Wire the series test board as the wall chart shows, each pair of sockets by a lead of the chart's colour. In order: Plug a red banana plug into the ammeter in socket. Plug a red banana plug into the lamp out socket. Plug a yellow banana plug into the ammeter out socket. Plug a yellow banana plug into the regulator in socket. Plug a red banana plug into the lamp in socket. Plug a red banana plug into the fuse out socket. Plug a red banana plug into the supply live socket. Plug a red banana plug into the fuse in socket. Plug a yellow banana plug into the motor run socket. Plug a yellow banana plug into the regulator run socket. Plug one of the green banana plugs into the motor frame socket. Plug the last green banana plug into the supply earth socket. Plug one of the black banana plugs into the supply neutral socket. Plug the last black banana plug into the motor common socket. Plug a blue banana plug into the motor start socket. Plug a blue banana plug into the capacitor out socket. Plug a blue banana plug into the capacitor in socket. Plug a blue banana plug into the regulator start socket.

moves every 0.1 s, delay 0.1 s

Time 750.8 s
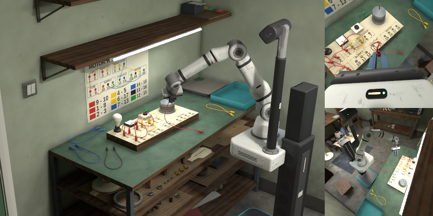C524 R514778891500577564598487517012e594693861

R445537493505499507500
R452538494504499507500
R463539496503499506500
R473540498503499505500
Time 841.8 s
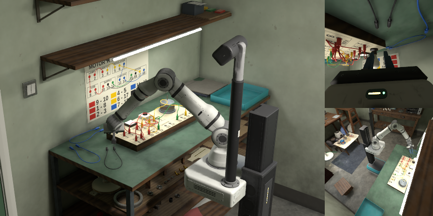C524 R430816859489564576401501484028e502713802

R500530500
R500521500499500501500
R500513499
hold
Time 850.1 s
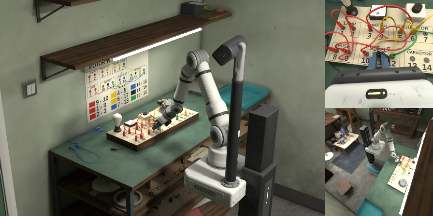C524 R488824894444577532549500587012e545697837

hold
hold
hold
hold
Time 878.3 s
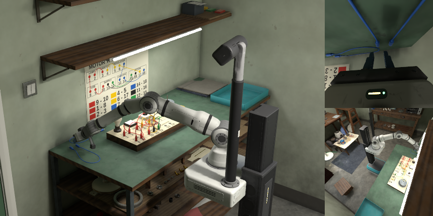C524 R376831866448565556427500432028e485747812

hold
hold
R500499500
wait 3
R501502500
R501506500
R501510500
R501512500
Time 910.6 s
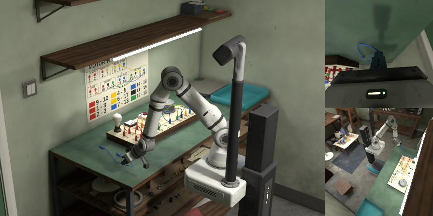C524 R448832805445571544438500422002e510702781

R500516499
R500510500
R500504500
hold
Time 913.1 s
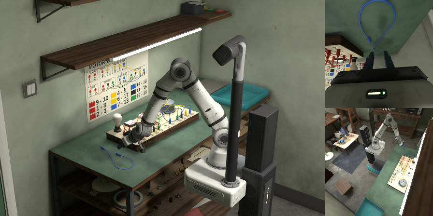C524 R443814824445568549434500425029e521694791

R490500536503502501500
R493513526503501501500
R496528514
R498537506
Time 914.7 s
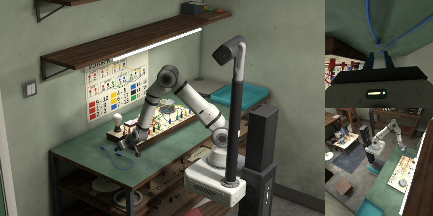C524 R438831841444565552432500427029e507707802

R500507500500499501500
R500511500500498501500
R501512500500498500500
R501513500
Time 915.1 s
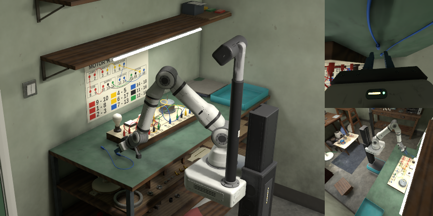C524 R438834841443564551433500426029e505709803

R500512500
R500510500
R500506500
hold
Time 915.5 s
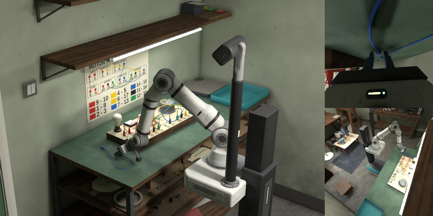C524 R438838841443564551433500426029e502713804

hold
R500500500500500500471
hold
hold
hold
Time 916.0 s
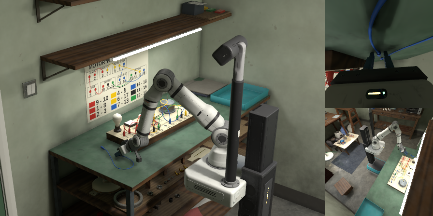C524 R438839841443564551433500426027e502713804

hold
hold
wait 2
R500496500
R500490500
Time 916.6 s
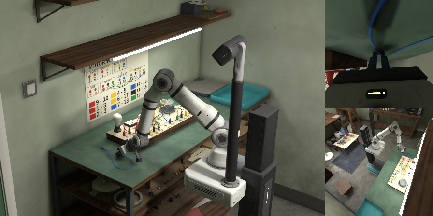C524 R438839841443564551433500426012e502713804

R500480500501500499500
R501471500
R500460500
R501453500
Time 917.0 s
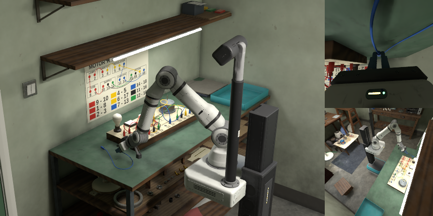C524 R438833841443564552433501426012e506708803

R503447499499502502500
R506444497497504504500
R510440493494506508500
R516437489492509513500
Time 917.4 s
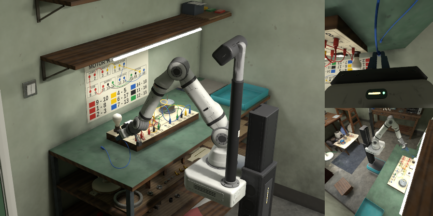C524 R439814841443564552432499427012e521695799

R523433486489512518500
R527430483486514522500
R530428482484515525500
R531428481483515528500
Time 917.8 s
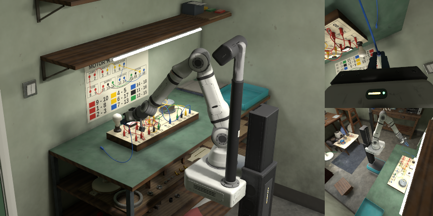C524 R448784836437558552425470441012e547682792

R531427481482514529500
R531428483481513530500
R534434490480514530500
R537443499479515529500
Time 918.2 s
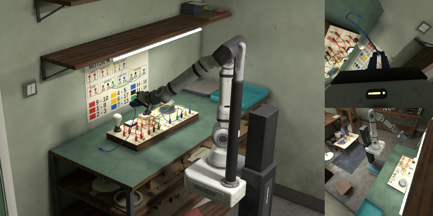C524 R459758829428546552433435465012e581677785

R542457513478518527500
R546470527478521525500
R552484543479526523500
R556493554479530521500
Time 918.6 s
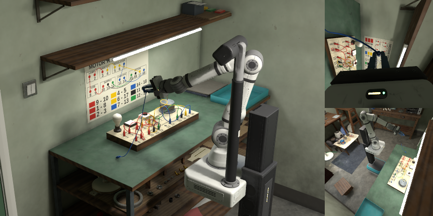C524 R478735833426532559466406508012e605682779

R559500560480533521500
R560502562481534521500
R561502562482535522500
R562502562484536523500
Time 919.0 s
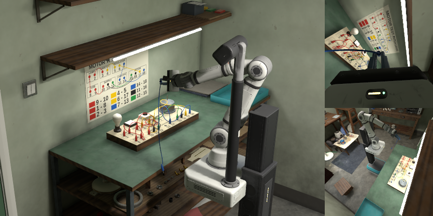C524 R501734856446533578506410542012e609685767

R560505560486536524500
R554509558486535523500
R539515550487530520500
R520514530492518512500
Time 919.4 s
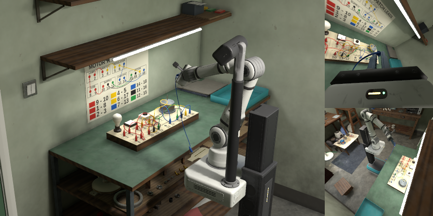C524 R524735880475538589556431545012e597682762

R506508511
hold
R500500500500500500500
hold
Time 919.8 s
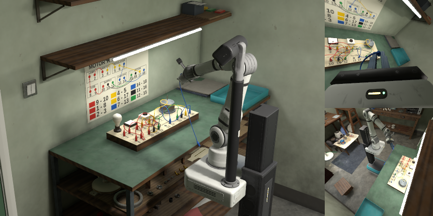C524 R530739887485543589570441540012e591680767

hold
hold
hold
R499501501499500500500
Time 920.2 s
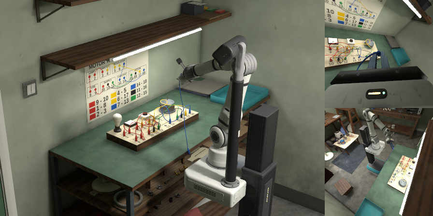C524 R529739888485543589570441540012e591680767

hold
hold
hold
hold
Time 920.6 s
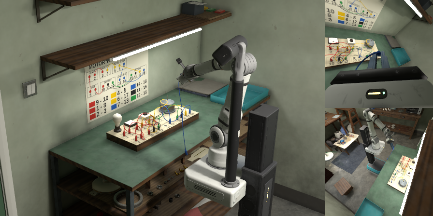C524 R529739888485543589570441540012e591680767

hold
hold
hold
hold
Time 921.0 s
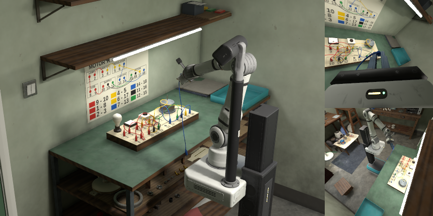C524 R529739888485544589570441540012e591680767

hold
hold
hold
hold
hold
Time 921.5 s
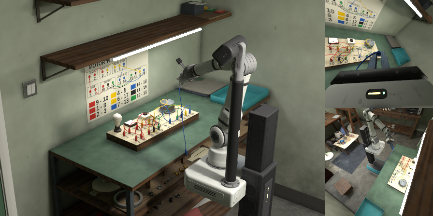C524 R529739888485544589570441540012e591680767

hold
R496499499500499500500
R490498497501498500500
R481497495501495501500
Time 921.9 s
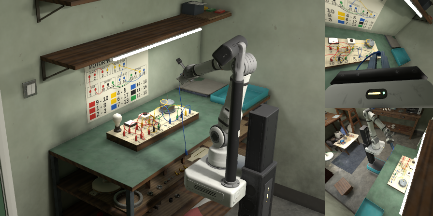C524 R529739888485544589570441541012e591680767

R473496493501493501500
R463494491500491501500
R456493492500490500500
R453493498500491500500
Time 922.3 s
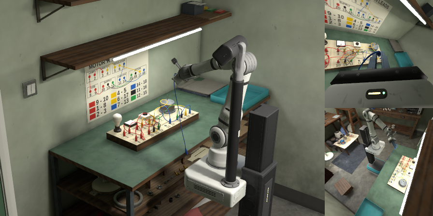C524 R518738885477542588567442546012e591680770

R454495506500493500500
R456497517500495500500
R459500526
R464504533499500500500
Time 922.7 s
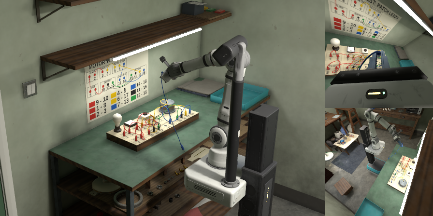C524 R502735885469543585562441552012e584678780

R472509536499501499500
R485518536498503498500
R498528534497505498500
R512540529493509500500
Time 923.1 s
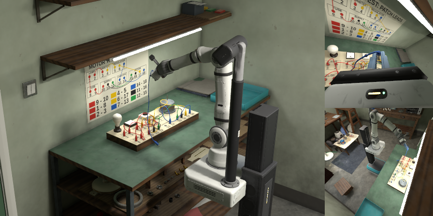C524 R488738899470544584561441553012e568678793

R521550524489513503500
R526558518486518509500
R526563514483523515500
R524567509482529520500
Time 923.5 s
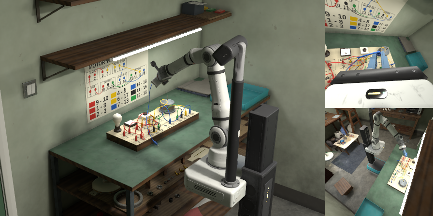C524 R494759911482556581573452549012e560680804

R521568505483532523500
R516565503486530521500
R513560502489526517500
R510555501492519511500
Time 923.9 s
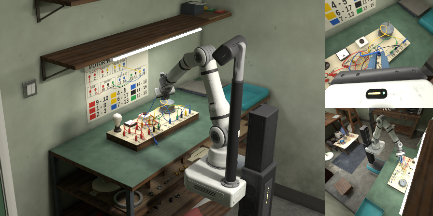C524 R502783914495569572596483524012e551686817

R507550501495513507500
R503545500
R501540499499502502500
R500533499
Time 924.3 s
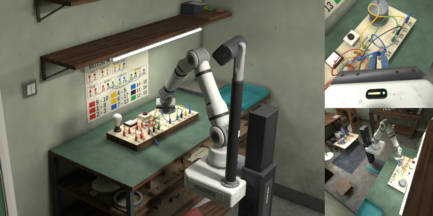C524 R506807915501576565600498500012e543693828

R500527500
R500519500
R500512499
hold
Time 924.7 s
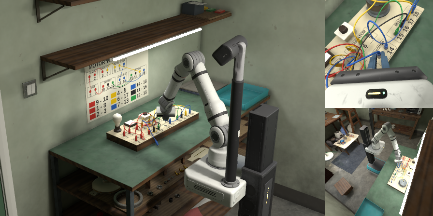C524 R505819915501576565600499500012e538699834

R500501500499500501500
R500500500
R500500500500500500500
hold
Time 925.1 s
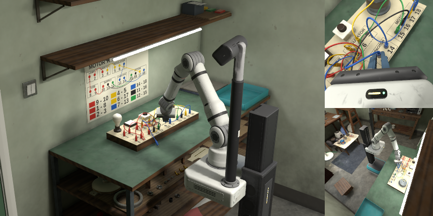C524 R505821915500577564600500500012e538699835

hold
hold
R500501501
R500503501
R500505501
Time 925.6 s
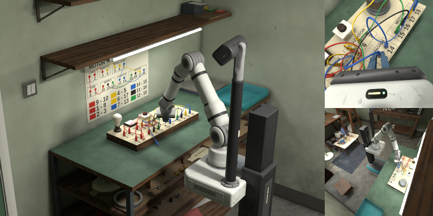C524 R505821915500577564600500500012e538699835

R500506500
R500506500
R500506500
R500505500
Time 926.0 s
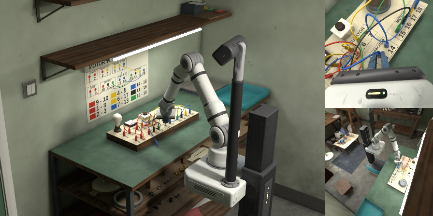C524 R505823915500577564600500500012e537701837

R500505499
R500505500
hold
hold
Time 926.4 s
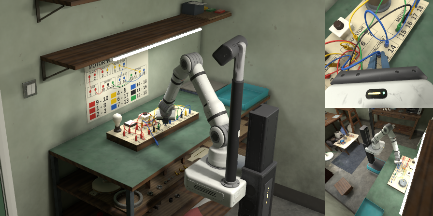C524 R505824915500576565600500500012e536701837

hold
R500506500
R500511500
R500513500
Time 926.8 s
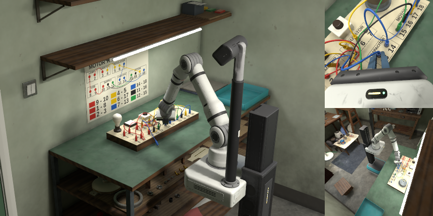C524 R505825915500576565600500500012e536702838

R500513500
R500509500
hold
R500505500
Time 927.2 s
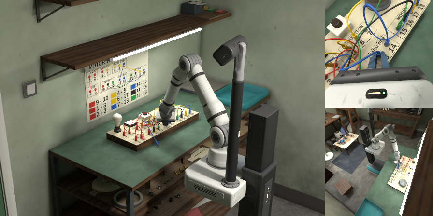C524 R505827915500575566600500500012e535703839

R500502500
R500500500
R500498500
hold
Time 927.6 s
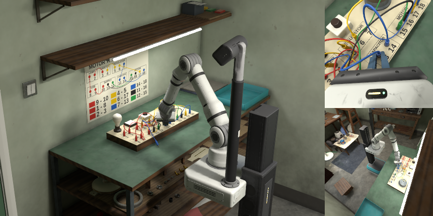C524 R505827915501576565600500500012e535703838

hold
hold
R500499499500500500512
hold
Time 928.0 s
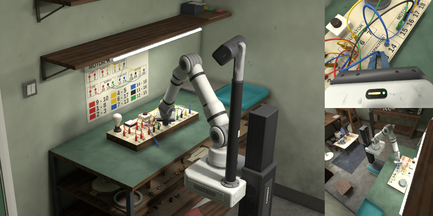C524 R505827915501577564600500500012e536703838

R500500499
hold
hold
hold
R500496498
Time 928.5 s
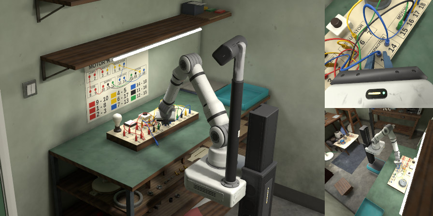C524 R505827915500577564600500500024e536703838

R500492494
R500485489
R500479484500500499504
R500471479
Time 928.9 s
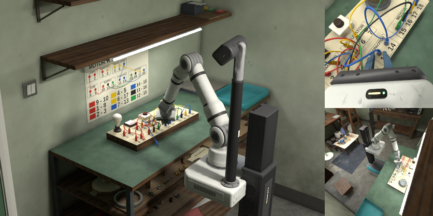C524 R505824912500577564600500500024e537700836

R500465475
R499462474500500498500
R498463475499499496500
R496469477497498493500
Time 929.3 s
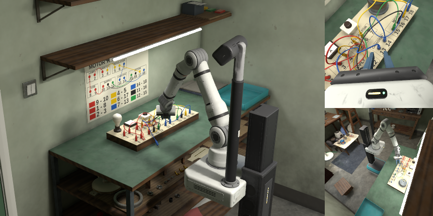C524 R505810903502577564600498500028e542691824

R495476479494496490500
R493486479490495486500
R492495478487494485500
R491500477483493485500
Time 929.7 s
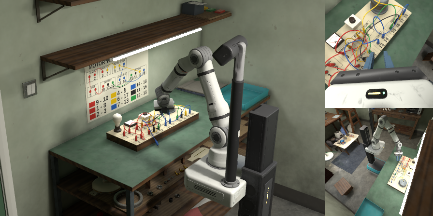C524 R504800894509580559599485505028e546686815

R491502476479493487500
R489502475475492491500
R489503474472491494500
R489503474471489499500
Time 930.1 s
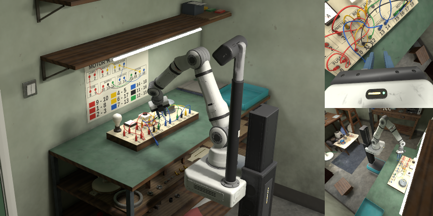C524 R500800883520591536593471522028e543688815

R488505475470489503500
R489509478473489505500
R491516482477491506500
R494525487483494506500
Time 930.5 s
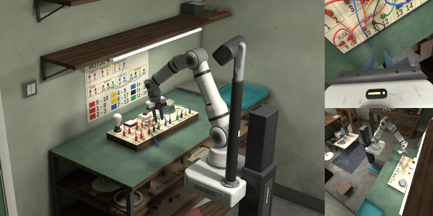C524 R495802873516599500588485545028e541690820

R496532492489496505500
R498538496494498503500
R500541499
R501537500
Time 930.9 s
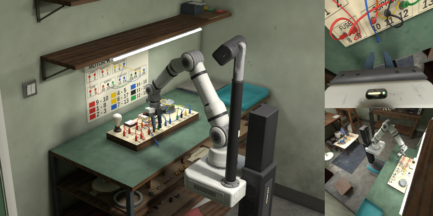C524 R493814869511598483585500553028e536696828

R501530500
R500521500
R500513500
R500506500
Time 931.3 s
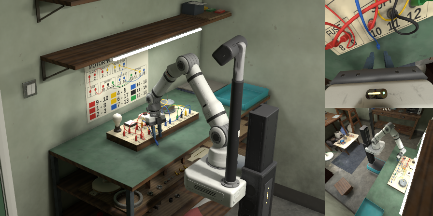C524 R493827869511598483585500553028e531702833

hold
hold
hold
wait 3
R500503500499500499500
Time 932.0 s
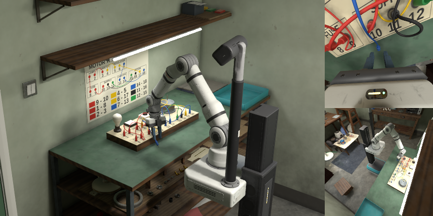C524 R493829869510598483585500553028e531702834

R500507500497500498500
R499511501496500498500
R499513500496500498500
R500513500
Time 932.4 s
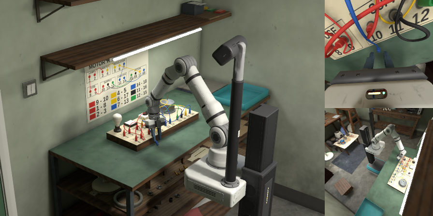C524 R493832869513597479585500553028e529705836

R500513500499500499500
R500510500
R500507500
hold
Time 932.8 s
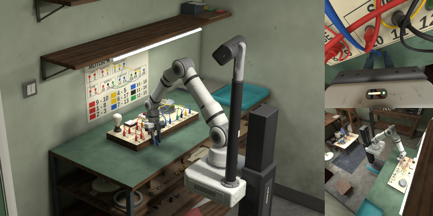C524 R493837869514596478585500553028e526709839

hold
R500500500500500500472
hold
hold
hold
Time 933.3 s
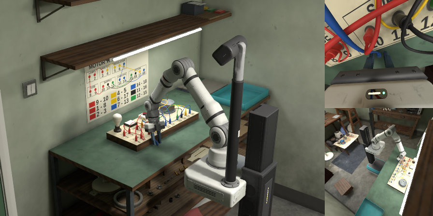C524 R493837869514596478585500553028e526709839

hold
hold
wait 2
R501495499
R501489499
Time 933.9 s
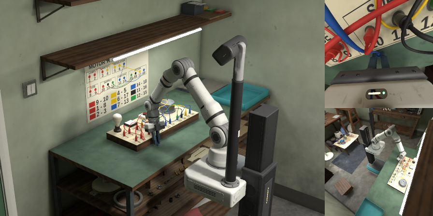C524 R493837869514596478585500553012e526709839

R502480499
R503472498
R504462497
R504454496
